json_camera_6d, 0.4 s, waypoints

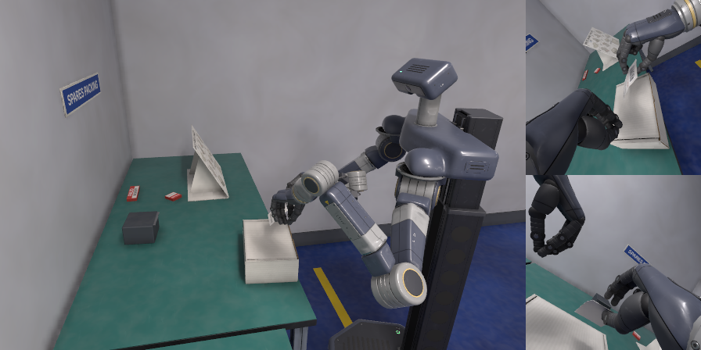R 91 79 1160, -76 63 15, -63 -68 -36, 15, tips 15 25 124, 24 57 125, 6 53 126, -10 40 66, -21 39 60. L 79 132 1014, -8 87 49, 46 47 -75, 0, tips 12 -44 122, 21 -50 125, 3 -52 126, -13 -51 121, -28 -53 109. Base. Camera 1552, 1 -93 -38
{"right": {"position": [0.091, 0.079, 1.160], "rotation": [0.125, 0.375, -0.919, -0.632, -0.684, -0.365], "gripper": 0.015, "thumb": [0.015, 0.025, 0.124], "index": [0.024, 0.057, 0.125], "middle": [0.006, 0.053, 0.126], "ring": [-0.010, 0.040, 0.066], "little": [-0.021, 0.039, 0.060]}, "left": {"position": [0.079, 0.132, 1.014], "rotation": [0.883, -0.165, 0.439, 0.462, 0.466, -0.754], "gripper": 0.000, "thumb": [0.012, -0.044, 0.122], "index": [0.021, -0.050, 0.125], "middle": [0.003, -0.052, 0.126], "ring": [-0.013, -0.051, 0.121], "little": [-0.028, -0.053, 0.109]}, "base": [0.000, 0.000, 0.000]}

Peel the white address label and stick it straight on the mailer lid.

{"right": {"position": [0.094, 0.083, 1.150], "rotation": [0.133, 0.371, -0.919, -0.601, -0.707, -0.373], "gripper": 0.006, "thumb": [0.016, 0.032, 0.123], "index": [0.023, 0.053, 0.124], "middle": [0.006, 0.049, 0.124], "ring": [-0.010, 0.040, 0.065], "little": [-0.021, 0.039, 0.059]}, "left": {"position": [0.079, 0.132, 1.014], "rotation": [0.883, -0.165, 0.439, 0.462, 0.467, -0.754], "gripper": 0.000, "thumb": [0.012, -0.045, 0.122], "index": [0.021, -0.048, 0.125], "middle": [0.004, -0.050, 0.125], "ring": [-0.013, -0.051, 0.121], "little": [-0.028, -0.053, 0.109]}, "base": [0.000, 0.000, 0.000]}
